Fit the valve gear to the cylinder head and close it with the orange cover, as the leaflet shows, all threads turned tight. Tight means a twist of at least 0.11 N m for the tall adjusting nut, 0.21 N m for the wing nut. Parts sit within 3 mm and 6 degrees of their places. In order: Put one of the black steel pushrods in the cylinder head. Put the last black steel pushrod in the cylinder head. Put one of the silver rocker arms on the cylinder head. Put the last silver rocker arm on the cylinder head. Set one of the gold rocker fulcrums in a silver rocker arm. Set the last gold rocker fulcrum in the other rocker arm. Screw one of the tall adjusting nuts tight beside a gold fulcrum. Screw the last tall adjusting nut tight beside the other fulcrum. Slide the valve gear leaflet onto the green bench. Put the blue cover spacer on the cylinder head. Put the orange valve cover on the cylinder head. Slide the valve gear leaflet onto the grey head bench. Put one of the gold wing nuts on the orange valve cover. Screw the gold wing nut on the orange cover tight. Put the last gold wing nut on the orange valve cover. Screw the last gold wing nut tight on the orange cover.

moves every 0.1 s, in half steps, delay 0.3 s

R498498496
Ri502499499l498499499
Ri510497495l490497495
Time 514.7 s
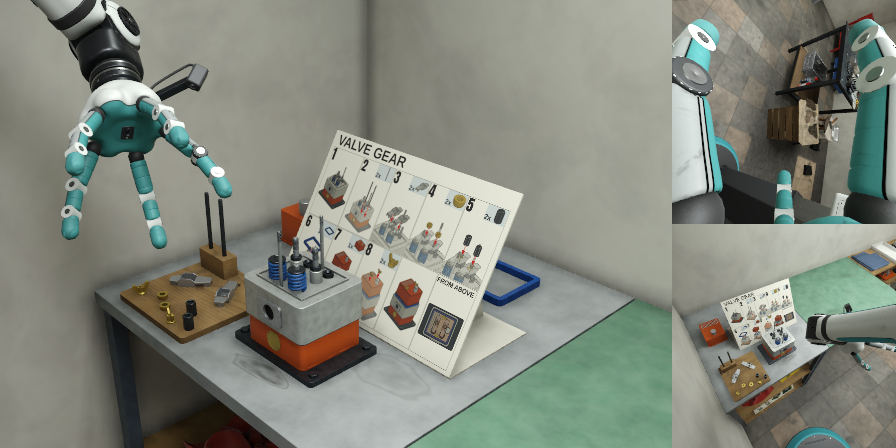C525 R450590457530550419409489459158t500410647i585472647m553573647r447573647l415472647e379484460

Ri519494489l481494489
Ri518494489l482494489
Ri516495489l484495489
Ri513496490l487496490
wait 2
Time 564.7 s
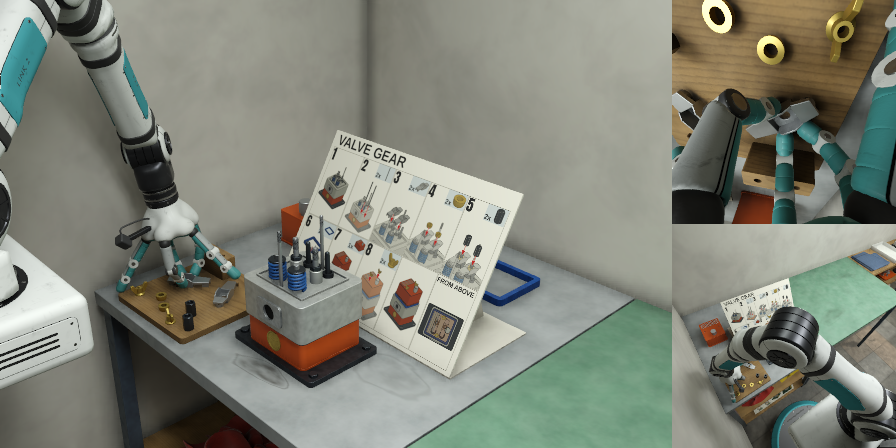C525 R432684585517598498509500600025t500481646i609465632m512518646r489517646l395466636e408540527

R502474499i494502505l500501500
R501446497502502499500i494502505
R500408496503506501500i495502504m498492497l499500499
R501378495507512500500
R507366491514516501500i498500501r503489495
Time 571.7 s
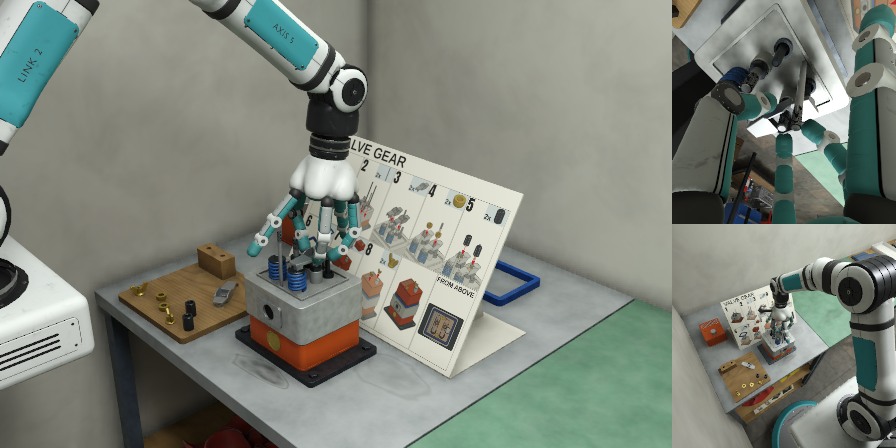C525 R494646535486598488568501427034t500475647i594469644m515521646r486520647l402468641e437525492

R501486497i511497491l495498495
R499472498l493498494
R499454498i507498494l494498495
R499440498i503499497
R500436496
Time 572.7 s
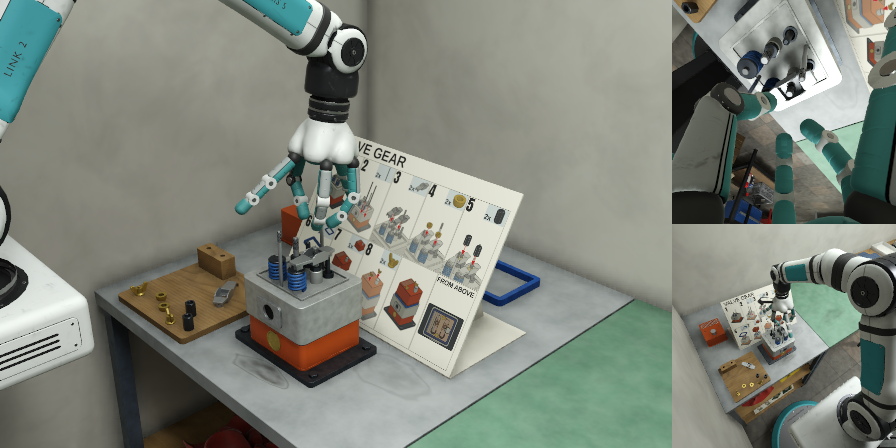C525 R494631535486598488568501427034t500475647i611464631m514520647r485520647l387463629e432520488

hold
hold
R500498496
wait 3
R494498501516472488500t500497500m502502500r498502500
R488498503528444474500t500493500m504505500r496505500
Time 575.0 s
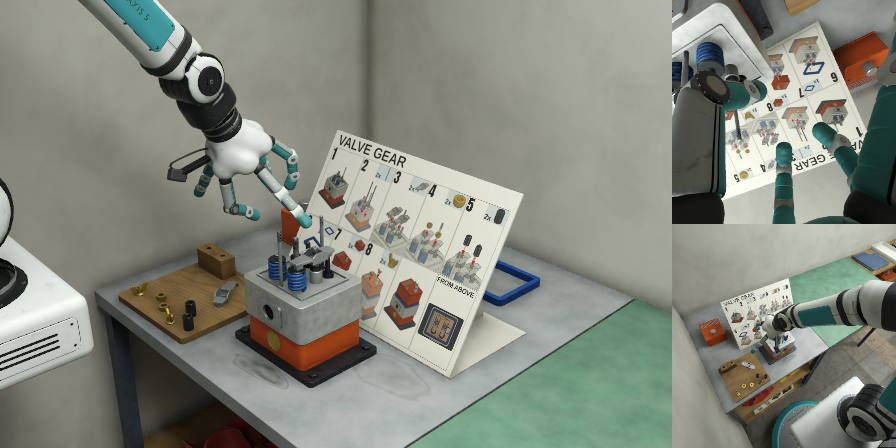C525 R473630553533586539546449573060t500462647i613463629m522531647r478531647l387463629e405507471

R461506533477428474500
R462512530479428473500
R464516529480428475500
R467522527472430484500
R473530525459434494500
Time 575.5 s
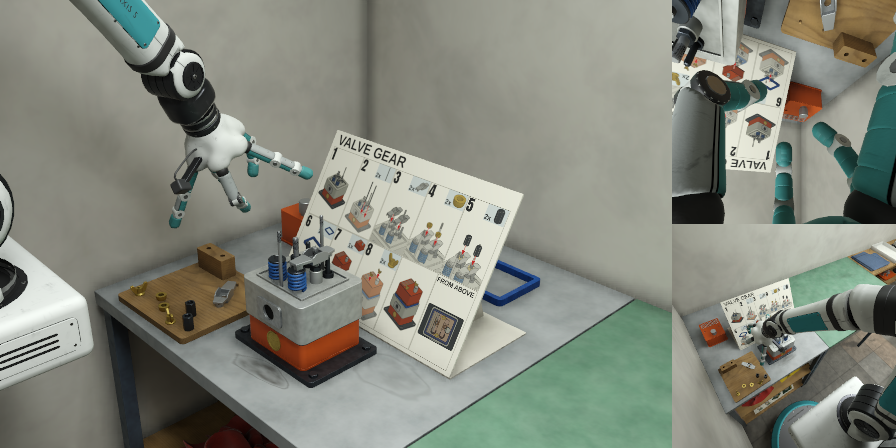C525 R462632562528587542474465590060t500462647i613463629m522531647r478531647l387463629e404507474

R477542523453436503500
R480554521451436508500
R483578518457438510500
R487600513464442510500
R492612507476454507500
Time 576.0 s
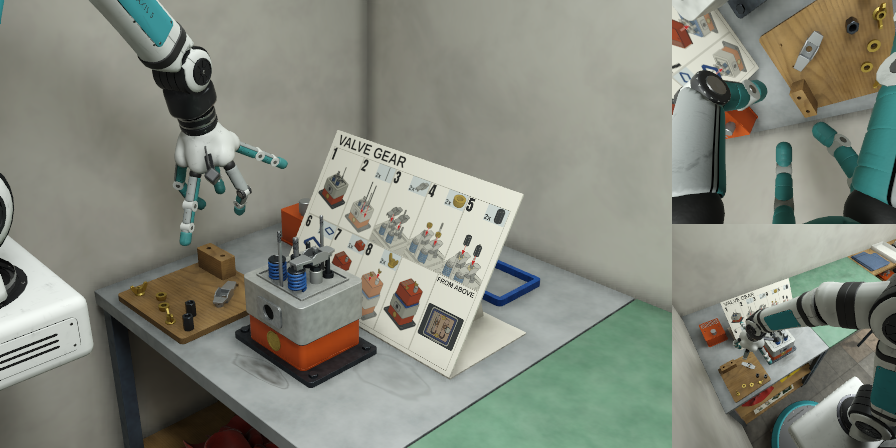C525 R453641569511597523421495561060t500462647i613463629m522531647r478531647l387463629e409511486

R497608502489468504500
R498566497497484502500
R500520496
hold
hold
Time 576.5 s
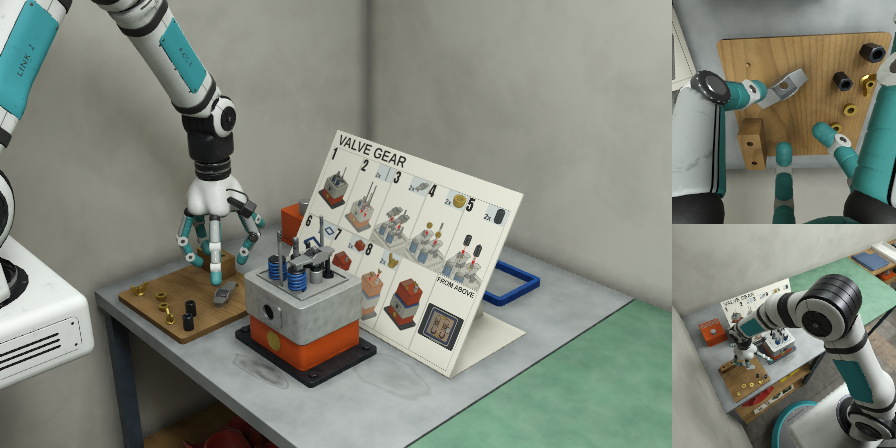C525 R450669572500600499402500522060t500462647i613463629m522531647r478531647l387463629e420528511

hold
hold
hold
R502496499
hold
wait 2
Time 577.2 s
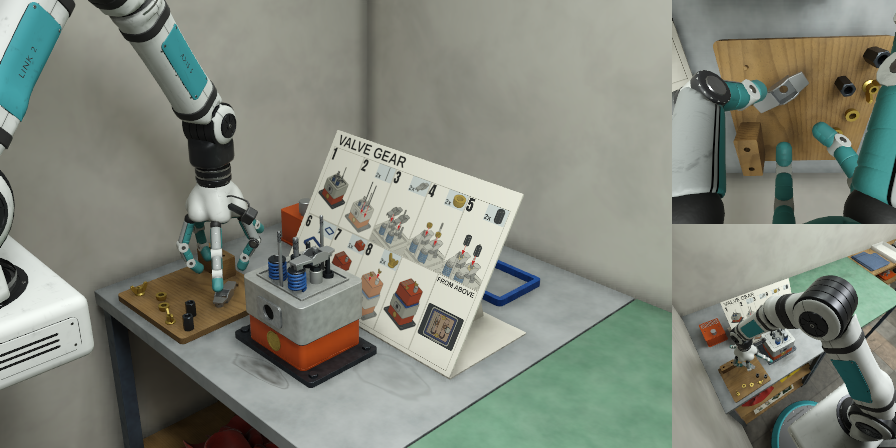C525 R451670572500600500402500522060t500462647i613463629m522531647r478531647l387463629e421529512

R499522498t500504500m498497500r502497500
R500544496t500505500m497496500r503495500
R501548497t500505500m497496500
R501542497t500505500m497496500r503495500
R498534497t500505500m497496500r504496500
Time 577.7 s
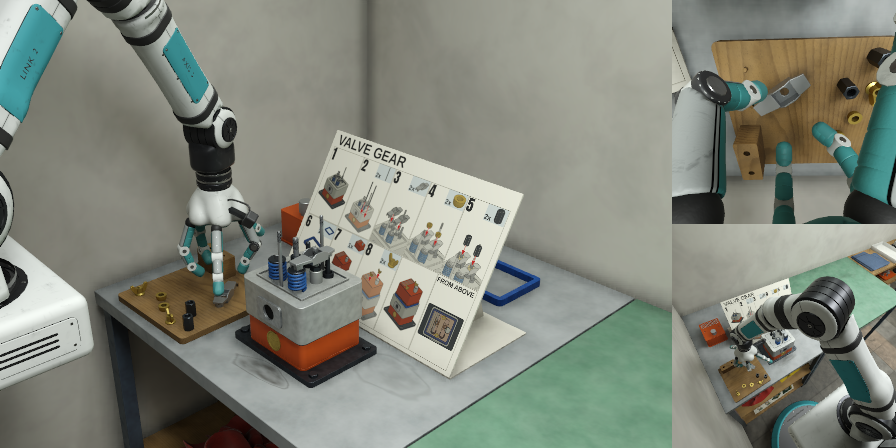C525 R451673572500600500402500522057t500464647i613463629m522530647r478530647l387463629e422531514

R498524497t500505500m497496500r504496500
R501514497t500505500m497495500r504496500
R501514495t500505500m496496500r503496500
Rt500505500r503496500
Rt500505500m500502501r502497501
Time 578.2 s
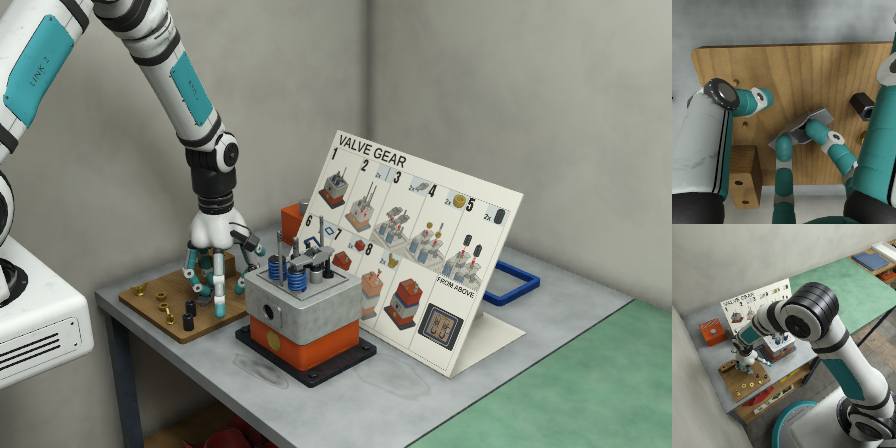C525 R451682572500600500402500522042t500471647i613463629m518523646r483523646l387463629e424537519

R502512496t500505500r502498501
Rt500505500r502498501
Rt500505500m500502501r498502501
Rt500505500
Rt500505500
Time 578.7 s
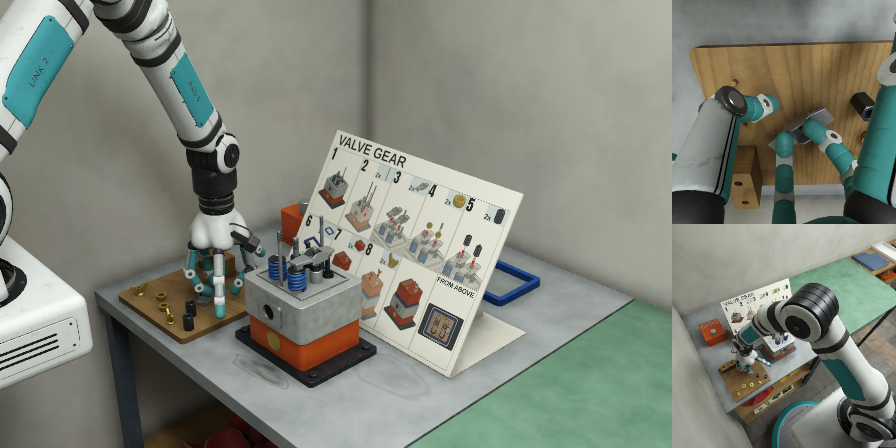C525 R450683572499600500402499522031t500478647i613463629m517521646r487518646l387463629e424537519

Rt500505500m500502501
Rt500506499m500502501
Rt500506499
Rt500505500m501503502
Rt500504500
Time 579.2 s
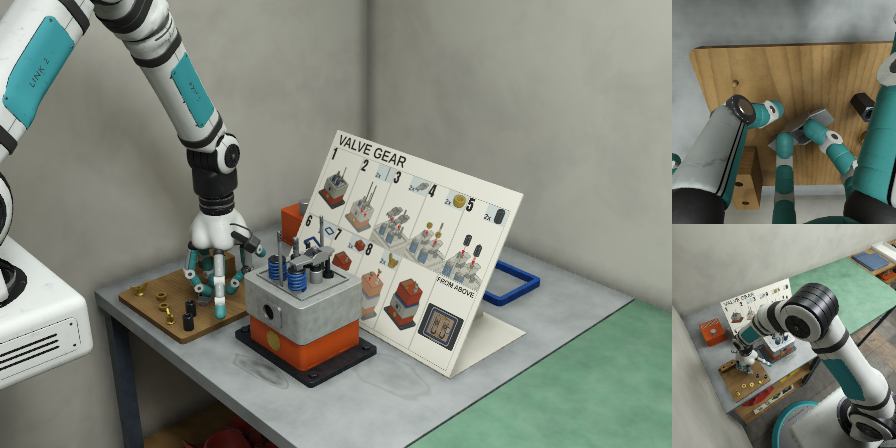C525 R451683572499600500402499522027t500486647i613463629m517522645r487519645l387463629e425537519

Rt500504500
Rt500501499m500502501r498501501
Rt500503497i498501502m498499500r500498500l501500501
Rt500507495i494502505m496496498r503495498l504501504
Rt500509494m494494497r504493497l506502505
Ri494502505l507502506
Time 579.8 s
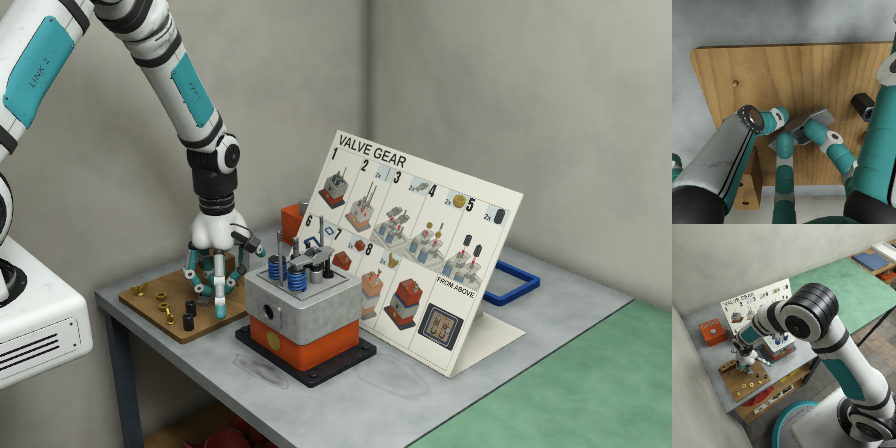C525 R451683572499600500402499522022t500494646i613463629m517522645r487519645l387463629e425537519

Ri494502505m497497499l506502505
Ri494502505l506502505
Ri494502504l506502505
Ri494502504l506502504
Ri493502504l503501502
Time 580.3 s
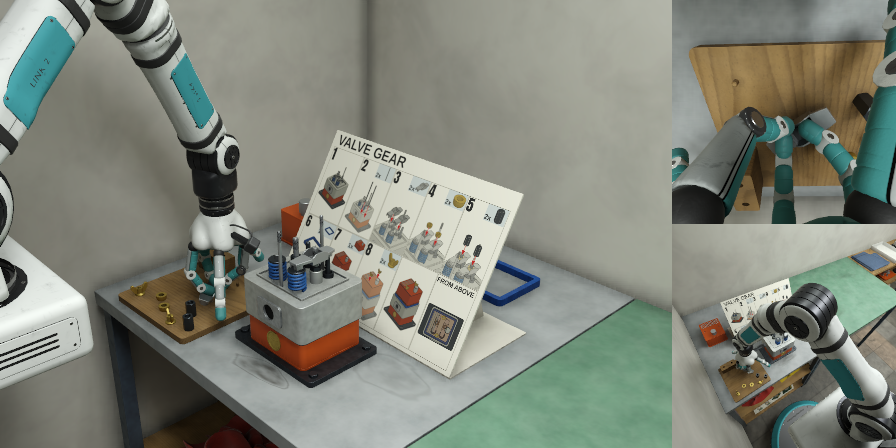C525 R451683573499600501402499522013t500502640i606466635m514518643r488515643l394465635e425538519

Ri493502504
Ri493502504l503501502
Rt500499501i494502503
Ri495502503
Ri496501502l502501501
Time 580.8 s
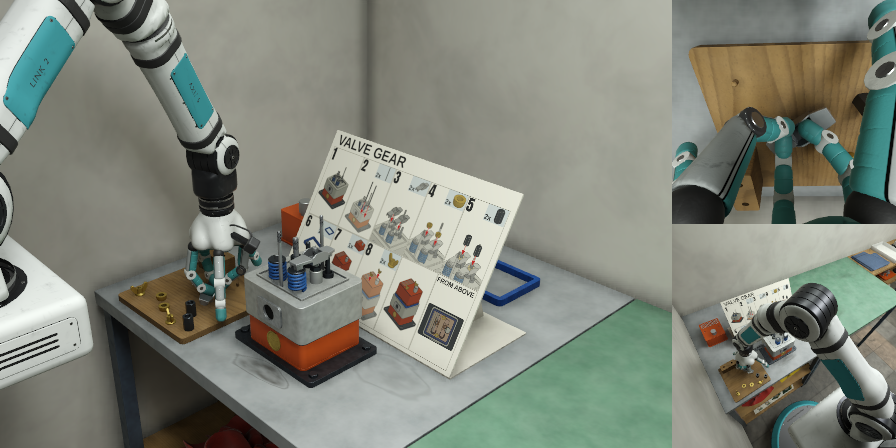C525 R451683573499600501402499522013t500503639i596469641m514517643r488515643l401467640e425537519

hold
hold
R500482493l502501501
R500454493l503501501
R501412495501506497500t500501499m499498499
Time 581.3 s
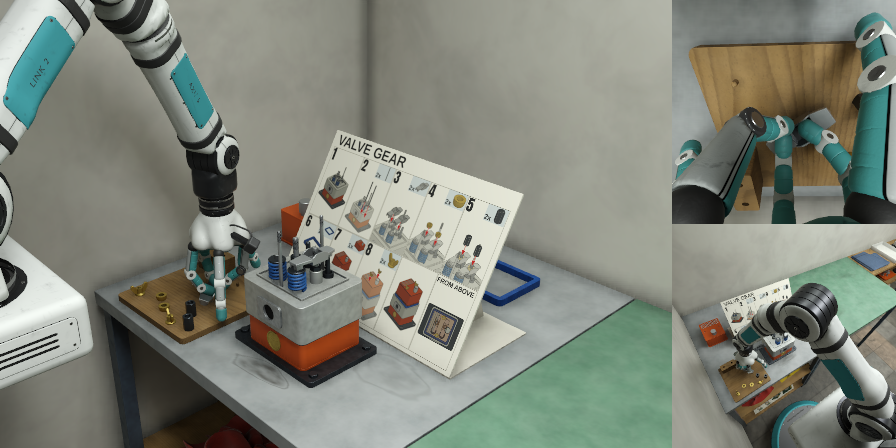C525 R451683573499600501402499522013t500502640i589471645m513517643r488515643l405469642e425537519

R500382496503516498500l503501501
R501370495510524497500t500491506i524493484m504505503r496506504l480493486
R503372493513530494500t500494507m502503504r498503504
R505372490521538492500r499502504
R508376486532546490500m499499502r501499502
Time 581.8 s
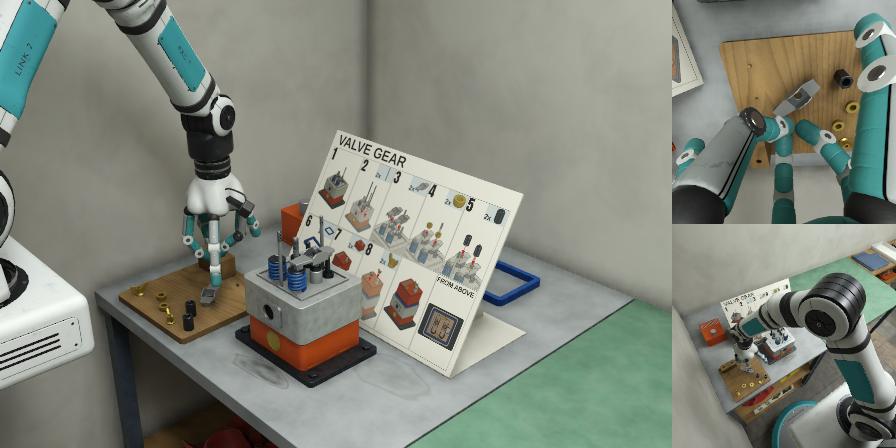C525 R451663572501600503404500530009t500502640i589471645m512516643r490513642l408470644e420527510

R512388481541554491500i502499498m497497500r503497500
R515404479550560493500m497496500r503496500l499500499
R519424477555562498500m497496500r503496500
R522444475553564503500m497496500r503496500
R526458473546566514500m497496500r503495500
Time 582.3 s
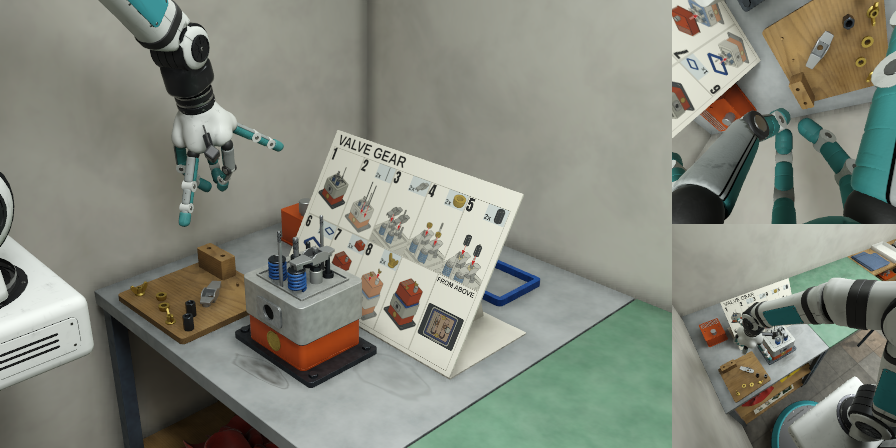C525 R454629569515595529426492566013t500496647i613464630m513517647r489515647l388463630e407510483

R527468472539568523500m497496500r503495500
R532476471532568530500m497496500r503495500
R534484470526568536500m497495500r504495501
R534492470527570537500m497495499r505494501
R534496470531570535500m496495499
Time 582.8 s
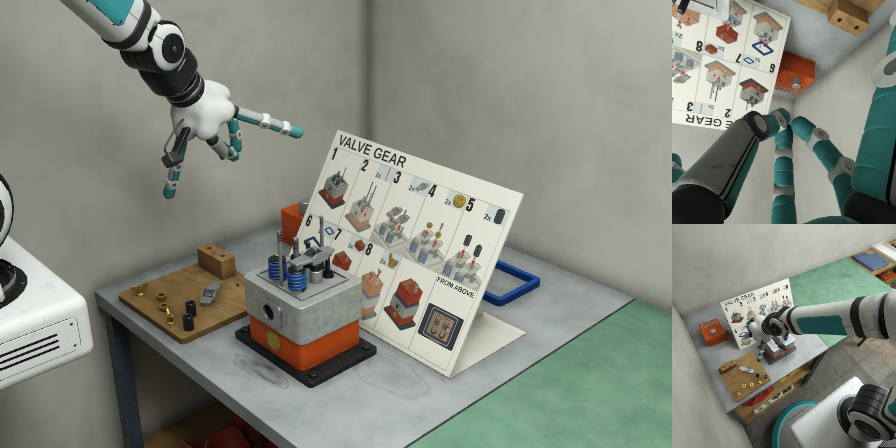C525 R461616563533579551481453586004t500496647i612464630m509512647r493509647l387463629e397505463

R534498468529570536500t500501499m495494501
R535500469525570538500m495495502
R535502469527570537500t500504498m495496500r505495498
R534506470527568537500t500505497i499500501m496498495r506495497l502501502
R532506471524570537500i498500501r506495497l503501503
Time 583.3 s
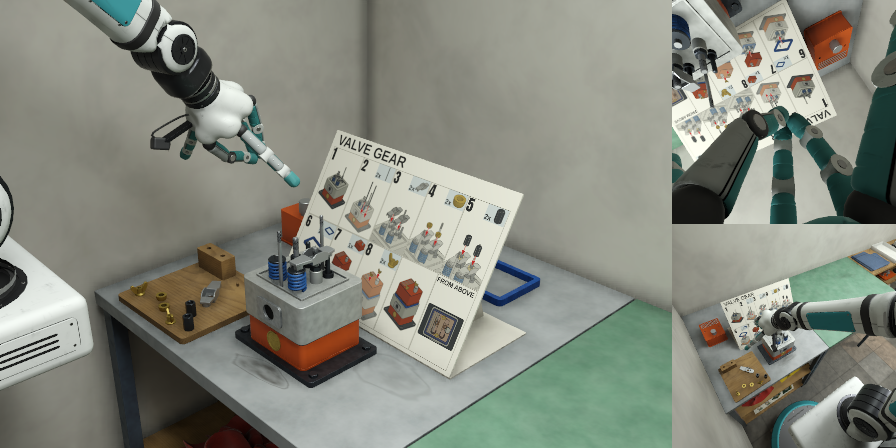C525 R470614555538579549552438559000t500494648i612464630m507507649r494506651l387463629e395505460

R532506471518570541500i498500502m497499495l504501503
R529508475505568546500
R530512480492564549500t500505497i496502503m496497497r506495496l502501502
R527516484483564550500i496501503l504502503
R523520484481566549500i496501503r506495497l505502504
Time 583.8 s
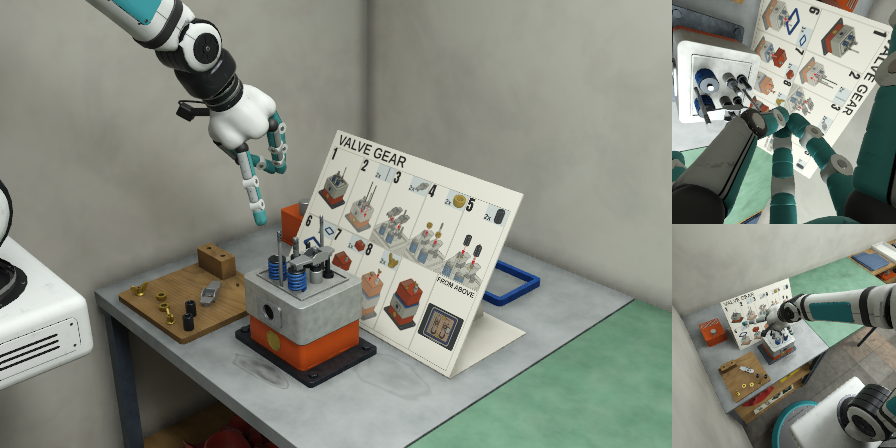C525 R479616548537584539592461497000t500494647i611464631m507507648r494505651l391464632e397505462

R520528486477566544500i495502504l504501503
R516542488475564541500l503501503
R511572491482554527500i496502503l503501502
R506592494489538513500r505495497
R500562496496520505500l499500499
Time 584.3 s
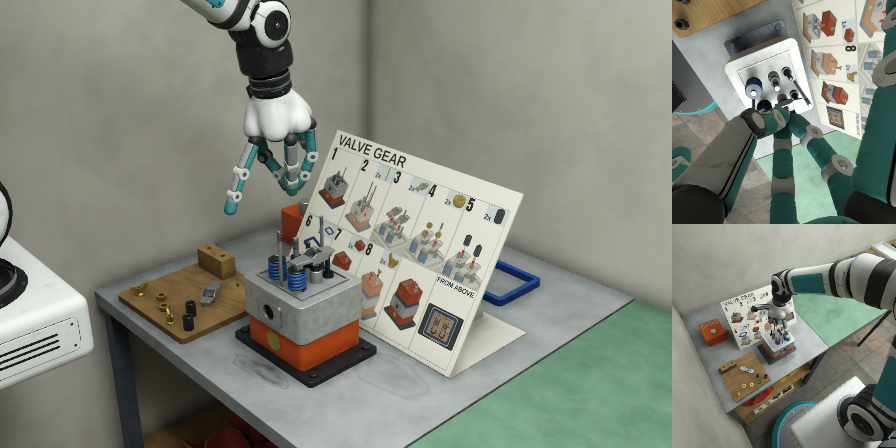C525 R484623543510599507582496443000t500495647i605466636m507507647r494505651l395466636e412509476

R498518497t500504498r505496497l501500500
R498498497l501500500
Rl501500501
Rt500504497
hold
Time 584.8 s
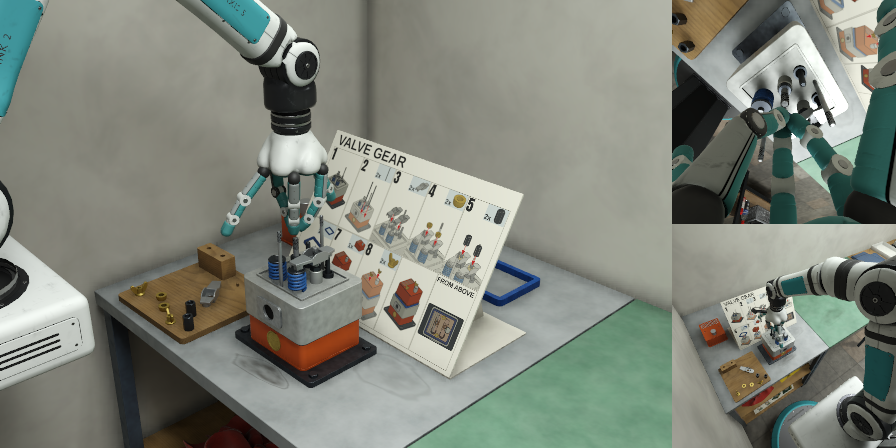C525 R485638542500600499566499425000t500494647i602467638m507507647r494505651l397467637e425516487

Rt500503497
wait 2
Rm496498498
Rt500494503i498500502m502506502r498506502l502501501
Rt500468509i493502505m516524508r482529508l507502504
Rt500436507i487504508m532547507r463554504l512504507
Rt500426498i485505507m541557499r459558497l514504507
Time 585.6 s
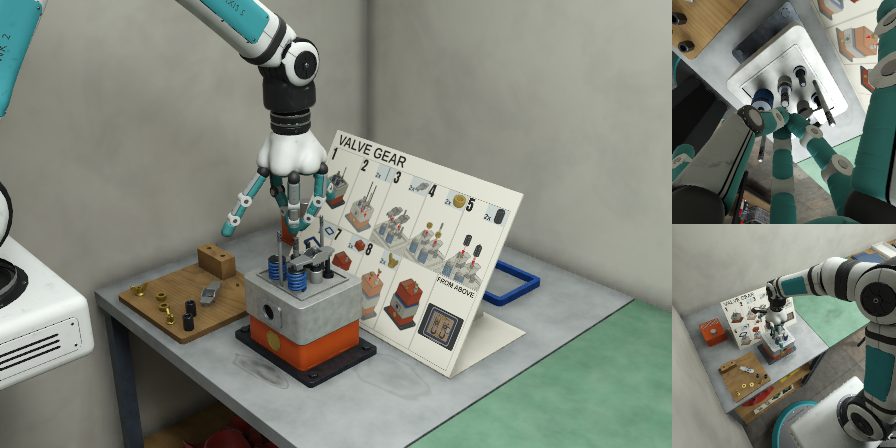C525 R485638542500600499566499425000t500494646i602467638m507506647r494505650l398467638e425516487

Rt500451495r466547490
Rt500472492i494502502r481526490
Rt500488495m510514494r490514493
Rr494508495
Rr497504496
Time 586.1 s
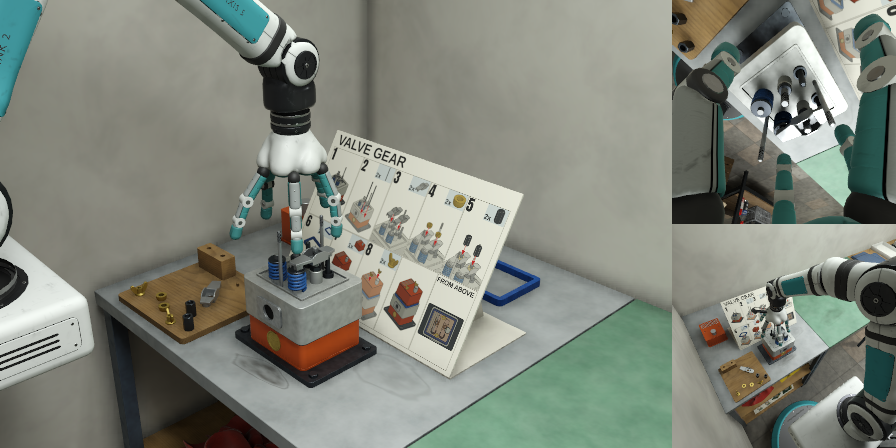C525 R485638542500600499566499425134t500421651i587472646m543559652r457559654l412471646e425516487

Rt500499500m501502499
R499496498503500498500t500505500i498501500m499499499l502501500
R499480505515500486500t500509500i495502500m497496500r500499497l505502500
R495464515529500475500t500512500i492503500m495494500r503496498l508503500
R488472526540500466500t500511500i491503500m494492500r505493499l509503500
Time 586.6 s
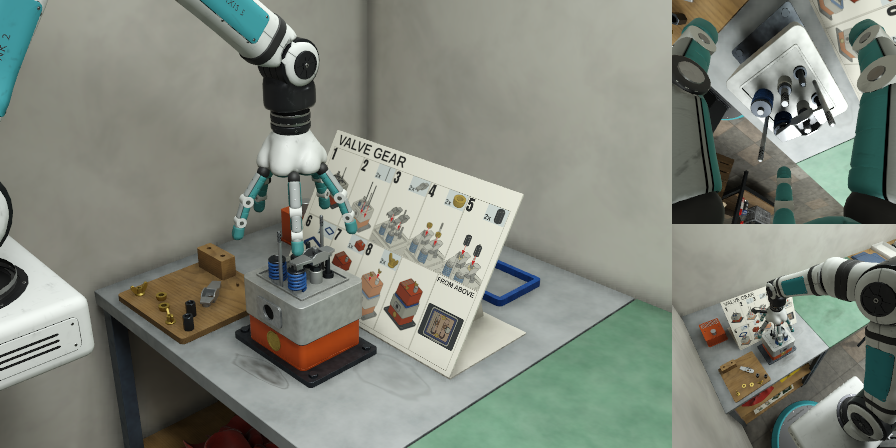C525 R485638542500600499566499425158t500409646i586472646m553573647r450570649l414472646e425516487

R486490534546500460500t500508500i490503500m494492500r506492500l510503500
R478498553540500466500t500506500i490503500m494491500r506491500l510503500
R465498577528498481500t500504500i489503500m494491500r507491500l511504500
R450498591519498493500t500504500i489503500m493491500r507491500l511504500
R436498592515498502500t500505500i496501500m497497500r503496500l504502500
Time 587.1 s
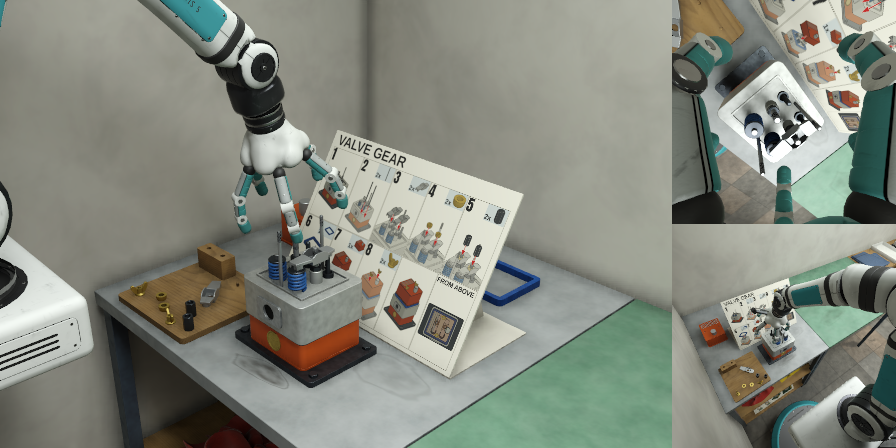C525 R484633549524593527567504425140t500424647i575476647m546563647r454564647l425475647e413510477

R425500585514496508500t500506500i496502500m497497500r503496500l504501500
R415504577511494510500t500501500i498501500m499499500r501499500
R413516564506494517500t500500501i492503500m495493500r505493500l509503500
R410534552496494528500t500498500i499500500m500499500r500499500l501500500
R420558539486494534500t500503500m500499500l501500500
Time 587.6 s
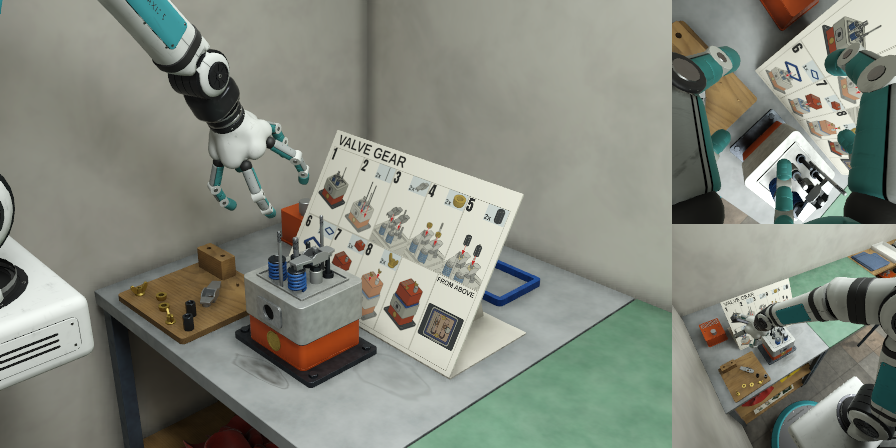C525 R470633574529585544568514428119t500431647i563479647m539554647r461554647l436480647e410510483

R440582524475494536500i499500500m500499500r500499500l501500500
R463600513475494529500t500505500i501500500m500501500r500501500l499500500
R481610504486496515500
R492588498495498508500
R497540495r499501500
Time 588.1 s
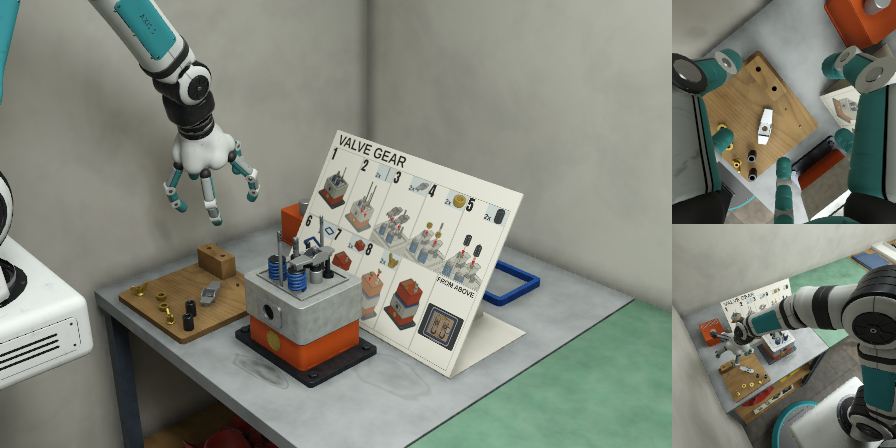C525 R447646587505593537566525429113t500433647i560480647m537551647r462551647l440480647e413517497

hold
hold
hold
Rt500498500i503499500m501501500r499501500l496499500
Rt500492501i517494500m505506501r495506501l483494500
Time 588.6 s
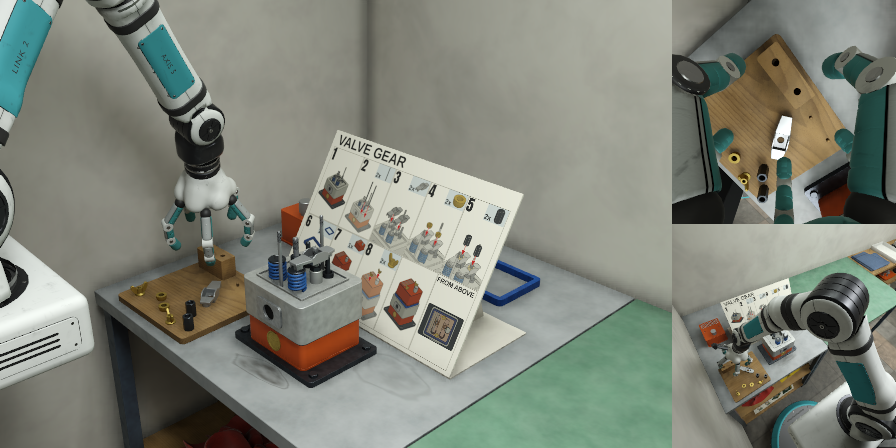C525 R445664587497595531566525429112t500436647i560481647m537552647r463552647l440480647e418526509

Rt500484501i532489495m510514501r490514501l468490495
Rt500479500i539487490m511515501r489515501l461487489
Rt500482499i533489486m511515499r489515499l467489486
Ri522493487l477492486
Rt500495499i514496490m504505499l487496491
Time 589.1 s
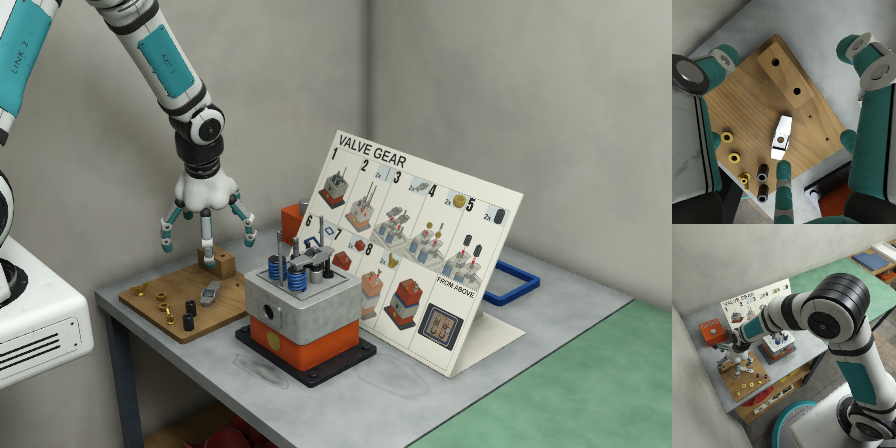C525 R445664587497595531566525429134t500425648i581473646m544560648r456560648l419474646e418526509

Rl492498494
Rr500501500
R498482497500490496500t500506500m498497500r502498500
R500452496502470487500t500510500m496494500r504495500
R499444494503454477500t500512500m494492500r506492500
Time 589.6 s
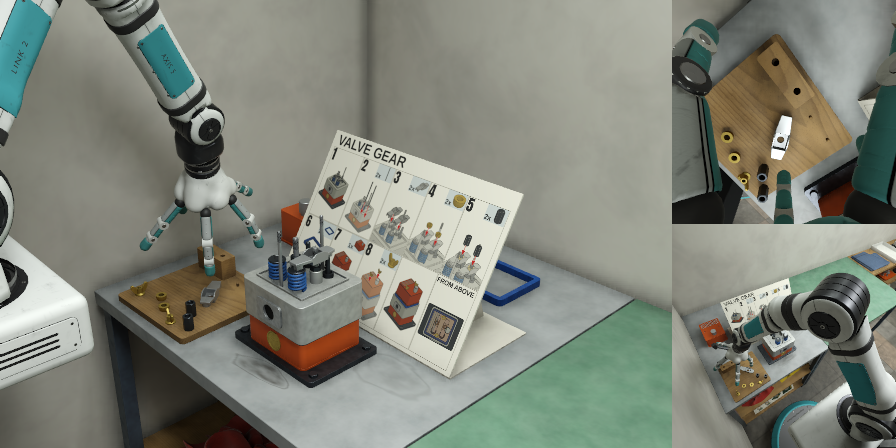C525 R445664587497595531566525429158t500410647i612464630m553573647r447572647l388464630e418526509

R498462489505442469500t500510499m494492499r506491499
R497480488504436465500t500507500m494492500r506491500
R500488488504434460500t500506500m494492500r506492500
R499490487502434461500t500505500m494491500r506492500
R498492485501436462500t500505500m494491500r507491500
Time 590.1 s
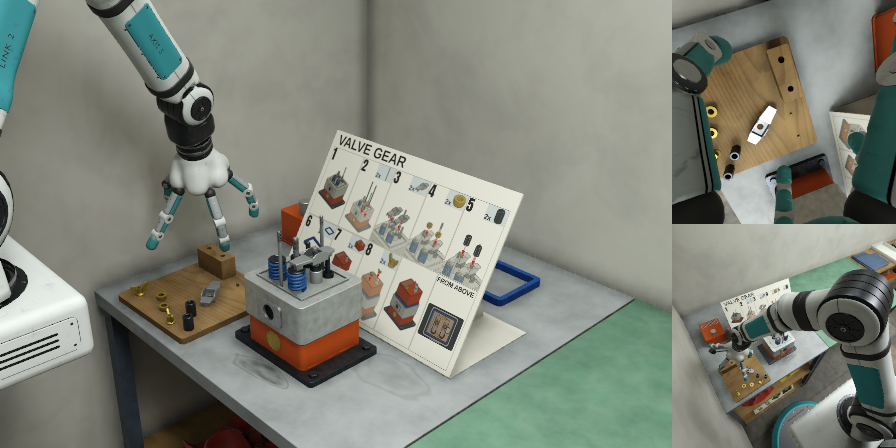C525 R444655587502594533588514455142t500422647i613464629m547564647r453565647l387464629e414520503

R500494484498434462500t500506500m494491500r507491500
R500496484493434465500t500507500m494491500r507491500
R500496484488434468500t500508500m493491500r507491500
R500496484482432471500t500508500m493491500r507490500
R500496484484432473500t500508500m493491500r507490500
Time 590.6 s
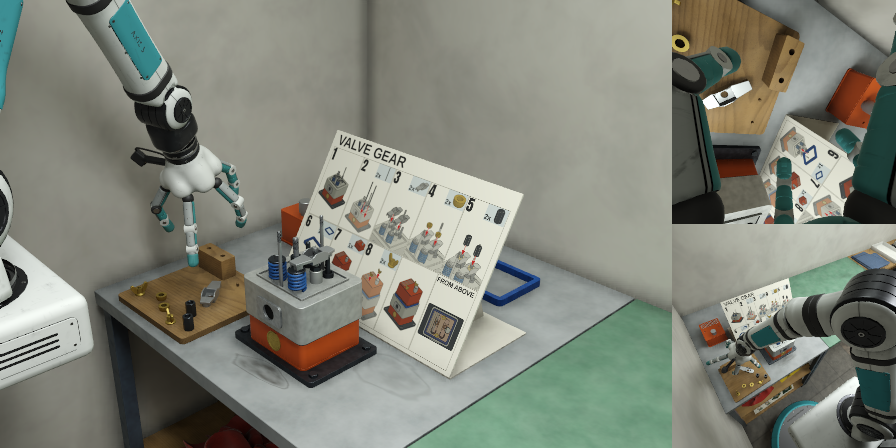C525 R444653584514591539596478516116t500431647i613464629m538552647r462552647l387464629e411517499

R500496484486432473500t500508500m493491500r507490500
R501498483488430472500t500508500m493490500r507490500
R501498483488430472500t500509500m496494500r503495500
R499498482488430472500t500510500m497495500r503495500
R500498484486430473500t500511500m498497500
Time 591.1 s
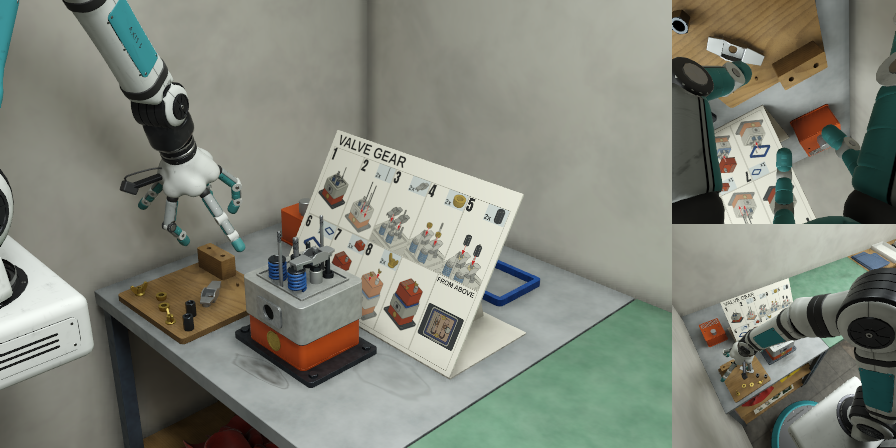C525 R444652580515592537550461577083t500444647i613464629m528538647r473537647l387464629e410516497

R501500483486430473500m499499500r501499500
R501502483489430474500t500503499i499500501m496495499r503496499l501500501
R500504484488430477500t500501500i500499500m499499500r501499500l501500500
R501506486483430480500t500504500
R500510488478430483500t500505499i499500500m498498499r502498499
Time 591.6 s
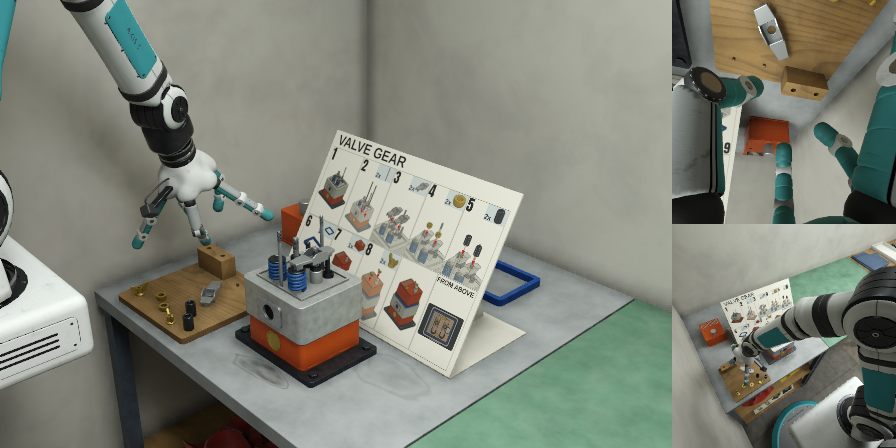C525 R444652576515592535487466593065t500457647i613464629m523532647r477531647l387464629e410515495

R500514488474428488500t500501500i500501500m500501500r500501500l498499498
R501518490472428491500t500500501
R501526490472430496500t500500501i501500499
R502544492475434497500l496499496
R500566493480438498500
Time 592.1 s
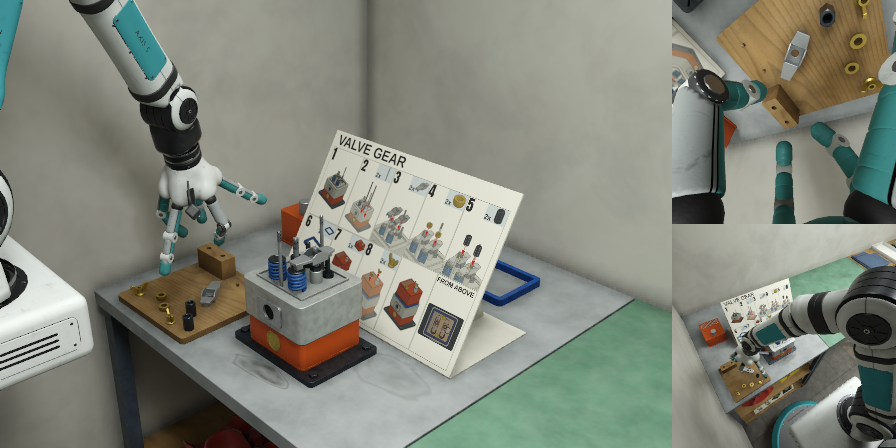C525 R444655573509596527426488566058t500462646i612464630m521529646r479529646l391465633e412516497

R500562496488454500500
R500530496496480500500
hold
hold
hold
